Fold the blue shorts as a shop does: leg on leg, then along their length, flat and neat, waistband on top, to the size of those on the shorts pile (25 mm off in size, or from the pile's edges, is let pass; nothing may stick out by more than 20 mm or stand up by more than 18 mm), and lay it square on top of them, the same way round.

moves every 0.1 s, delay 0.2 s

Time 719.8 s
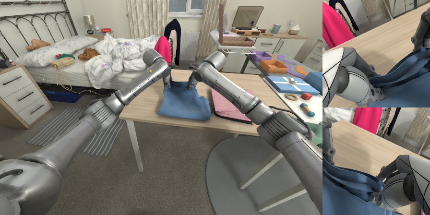C540 R543600415474597503512500599001t519551633i525573634m506563638r489560630e596579314 L512600420525597495481500402001t517458635i526442637m506441637r489449630e439586337

R498509509495501501500t501516493 L497509510495499501500t503474490
R499511511495502501500t501516493 L497512511495499501500t503474490
R500511511495502501500t501516493 L497511511495498501500t503474490
R499511511495502501500t501516493 L498511511495498501500t503474490
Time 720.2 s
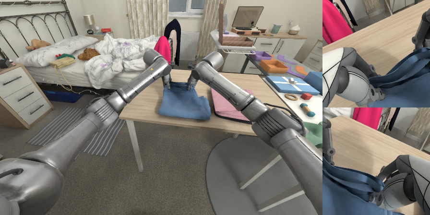C540 R542604418473596497513506599001t519551633i525573634m506563638r489560630e592577316 L512604423525596489482494402001t517458635i526442637m506441637r489449630e441584338

R501511511495502501500t501516492 L499512511495499501500t503474490
R501512511494501500500t501516492 L500512511494499502500t503474490
R502512511493501500500t501516493 L501513511493499502500t503474490
R502510509493501501500t501516493 L501511509493500501500t503474490
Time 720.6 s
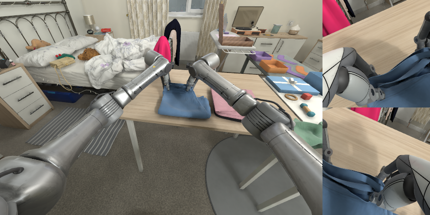C540 R542609423472595490515515598001t519551633i525573634m506563638r489560630e584574319 L511610428524595482484485402001t517458635i526442637m506441637r489449630e447580339

R502508505495500501500t501516493 L501508506495500501500t503474490
R501504501498500500500t501516493 L500503502t503474490
R501500499t501516493 L500500499500500501500t503474490
Rt501516493 Lt503474490
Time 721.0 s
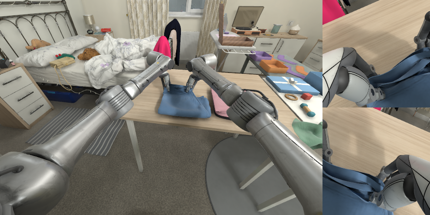C540 R543614427470594481515524596001t519551633i525573634m506563638r489561630e570566323 L512614432522594473485476404000t517458635i526442637m506441637r489449630e458571340

Rt501516493 Lt503474490
Rt501516493 Lt503474490
Rt501516493 Lt503474490
R500500496501500500500t501512495i499497500m500488495r500502501 L499500497501500500500t502479491i496512495m500507496r500498500
R500501495503500499500t498496499i500500501m500498496r500508501 L499501497503500499500t500495496i498499498m501496498r500488501
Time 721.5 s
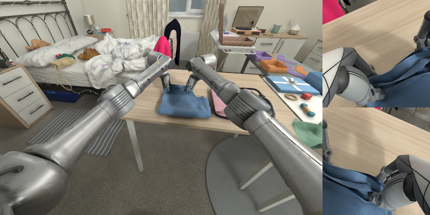C540 R543614428471594481515524596001t519551633i525573634m506563638r489561630e567565324 L512614432522594473485476404000t517458635i526442637m506441637r489449630e460570340

R501502495505500499500t496480501i500502501m500511498r500511501 L499502497505500499500t498511498i500485500m501488499r500482501
R500502496506500499500t496475501i500503501m500512498r500511501 L499502497506500499500t497516500i500484500m500488499r500480501
R500501498507500499500t496476501m500512499r500509500 L499501498508500499500t497518501i499485499m500486500
R499500498509500499500t498489500m500505499r500505500 L500500499509500498500t499509500i499494499m500492500r500492500
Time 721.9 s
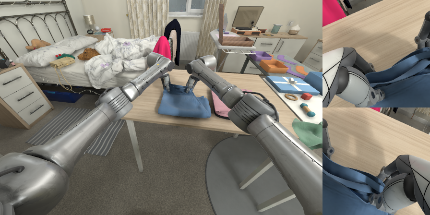C540 R543615427472595485515520597008t518545633i525573635m507566636r489568631e573569323 L512615432523595477485480403007t517459633i525436636m507436635r489438631e456574340

R500500499510500499500t500498500m500501499 L500500500510500498500t500502500i500499499m500496500r500497500
R500500500511500499500 L501499500511500498500
R501499501512500499500 L501498500511500498500m500501500
R500498501512500499500 L500497501511500497500
